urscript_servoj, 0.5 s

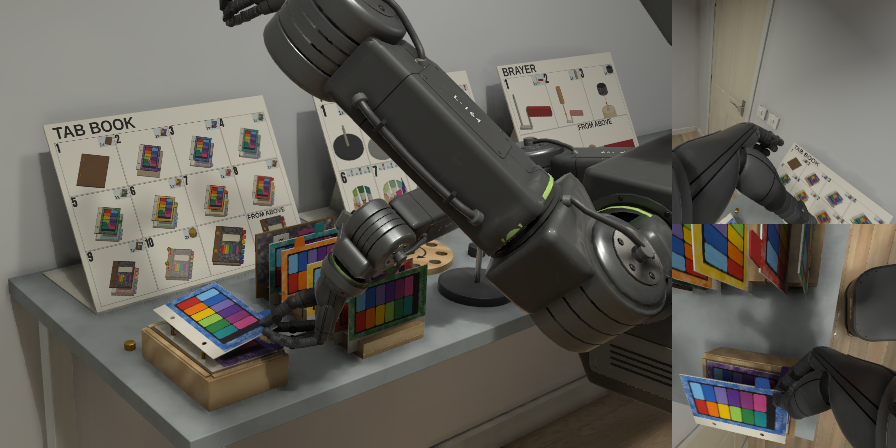R joints 78 10 -93 95 -133 67 50, 546 117 84, 74 59 -31, -17 -29 -94, 0, tips 12 36 104, 17 43 105, 5 44 104, -10 36 101, -23 40 92. L joints 134 25 -105 89 -111 69 -38, 628 49 490, 66 -54 -53, -63 -77 0, 81, tips 13 10 103, 18 -89 104, 3 -90 105, -11 -90 102, -24 -88 86. Torso joints 707. Base. Camera -226 922 643, 60 -72 -35, -76 -65 4
servoj([1.3558, 0.1825, -1.6296, 1.6613, -2.3289, 1.1608, 0.8757]) # right
rq_move(255) # right
set_thumb([0.012, 0.036, 0.104]) # right
set_index([0.017, 0.043, 0.105]) # right
set_middle([0.005, 0.044, 0.104]) # right
set_ring([-0.010, 0.036, 0.101]) # right
set_little([-0.023, 0.040, 0.092]) # right
servoj([2.3409, 0.4319, -1.8257, 1.5539, -1.9355, 1.2079, -0.6717]) # left
rq_move(0) # left
set_thumb([0.013, 0.010, 0.103]) # left
set_index([0.018, -0.089, 0.104]) # left
set_middle([0.003, -0.090, 0.105]) # left
set_ring([-0.011, -0.090, 0.102]) # left
set_little([-0.024, -0.088, 0.086]) # left
set_torso([0.707])
set_base([0.000, 0.000, 0.0000])

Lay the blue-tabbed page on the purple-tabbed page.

servoj([1.3614, 0.1570, -1.6446, 1.6351, -2.3182, 1.1930, 0.8616]) # right
set_thumb([0.015, 0.065, 0.087]) # right
set_index([0.016, 0.020, 0.093]) # right
set_middle([0.004, 0.035, 0.099]) # right
set_base([0.000, 0.000, 0.0001])
